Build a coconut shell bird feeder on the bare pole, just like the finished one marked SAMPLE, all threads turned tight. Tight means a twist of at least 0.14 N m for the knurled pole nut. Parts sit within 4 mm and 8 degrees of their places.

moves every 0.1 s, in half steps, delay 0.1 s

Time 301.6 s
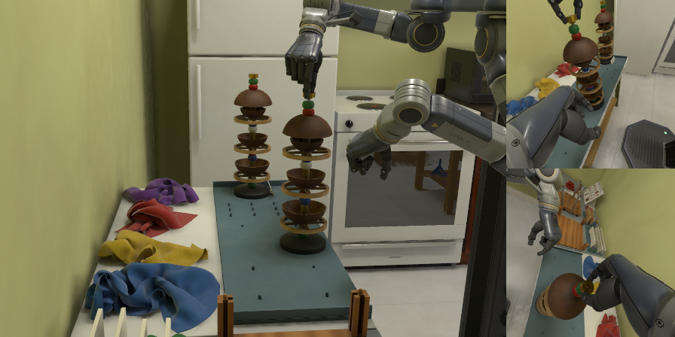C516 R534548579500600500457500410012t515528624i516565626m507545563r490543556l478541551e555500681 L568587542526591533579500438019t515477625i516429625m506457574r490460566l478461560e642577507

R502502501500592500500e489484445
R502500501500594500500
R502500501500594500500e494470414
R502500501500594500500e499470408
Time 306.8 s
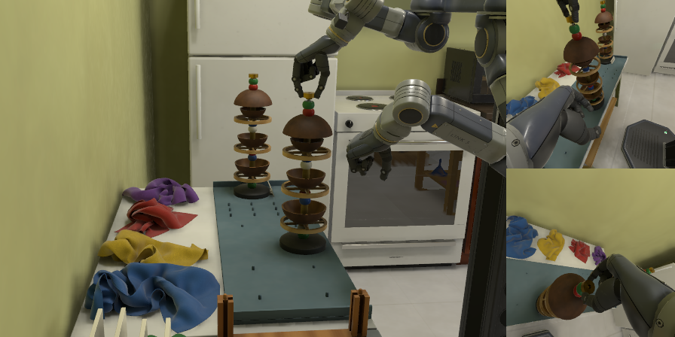C516 R535549579500600500407500538013t514528624i515566626m506544564r490542557l478541552e553496647 L568587542526591533579500438019t515477625i516429625m506457574r490460566l478461560e642577507

R505498504500472500500t501496500i501503500m500500501
R504498502500436500500t500496500e497498560
R501500503500408500500t500498500i500502500
R502500505500396500500i500501499e500518603
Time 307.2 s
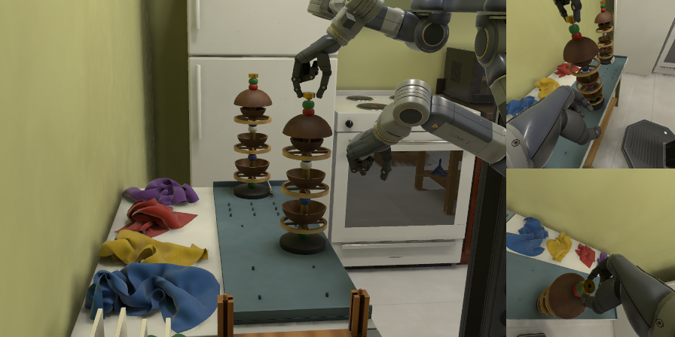C516 R535549579500600500401500514018t514524624i516570626m506544565r491541558l478541553e552496653 L568587542526591534579500438019t515477625i516429625m506457574r490460566l478461560e642577507

R502498505500394500500m500500501r500500501l500499501
R503498503498398499500i499501500m500499505r499499502l500500502
R501498503498404499500t501499500m500500506r499501504l501498505e508552571
R499498502498408499500m500500506r499500504
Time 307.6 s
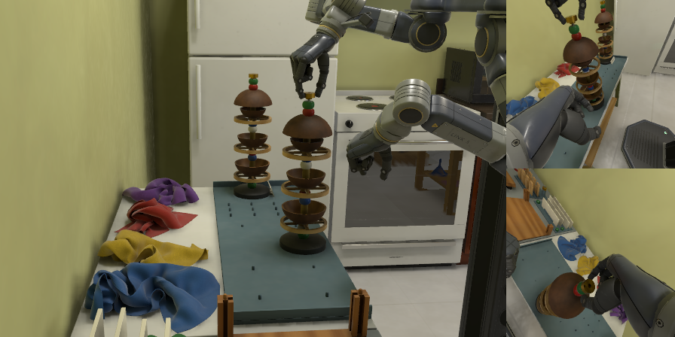C516 R535549579500600501419501441019t514523624i516571625m506544567r491540559l478541553e553503674 L568587542526591533579500438019t515477625i516429625m506457574r490460566l478461560e642577507

R500498500498410499500m500500504r500499504l500500503
R502498501498410499500m500500502r500499503l500500502
R501500503500408500500m500500502l500500502e491552481
R501500503500404500500r500500502
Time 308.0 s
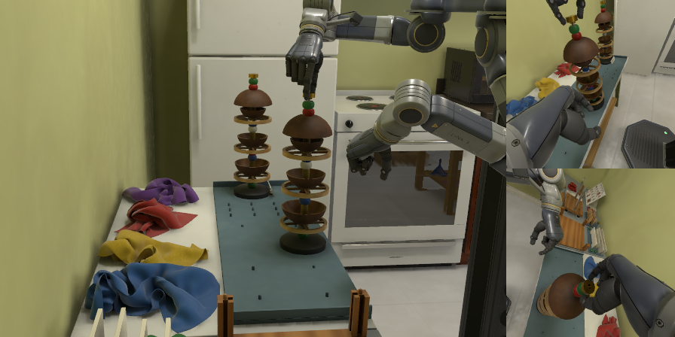C516 R535549579500600501474501403020t515522624i515572626m506543573r490540564l478540558e553515680 L568587542526591533579500438019t515477625i516429625m506457574r490460566l478461560e642577507

R502498501500400500500e485526439
R503498499497414501500
R503500499497448501500r500501501
R503500503500480500500
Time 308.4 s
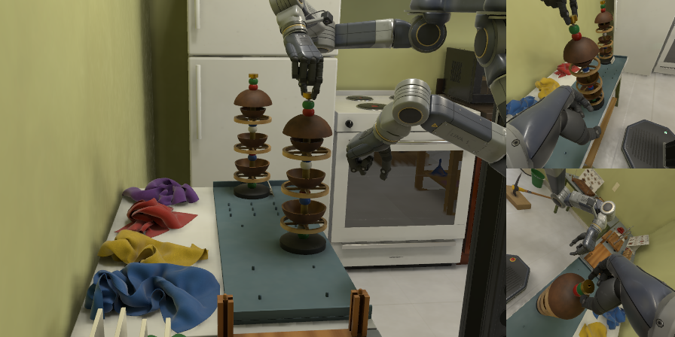C516 R534549579500600500542500409020t515522624i515572626m506543574r490540566l479539559e550521669 L568587542526591533579500438019t515477625i516429625m506457574r490460566l478461560e642577507

hold
hold
hold
R502500501
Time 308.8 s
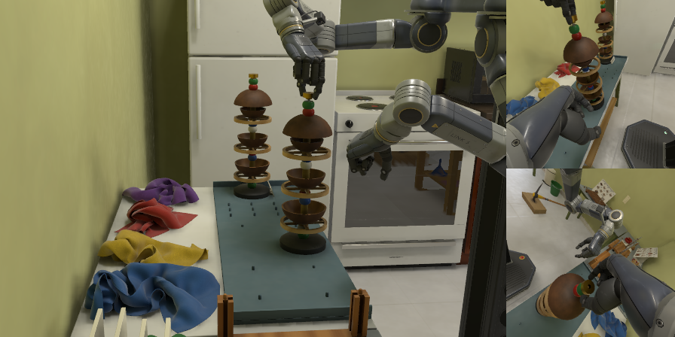C516 R535549579500600500550500413020t515522624i515572626m506543574r490540566l479539559e550521666 L568587542526591533579500438019t515477625i516429625m506457574r490460566l478461560e642577507

Rt500504501i500494500
hold
R503498503500502500500t500504500i500494500
Rt500506500i500494500
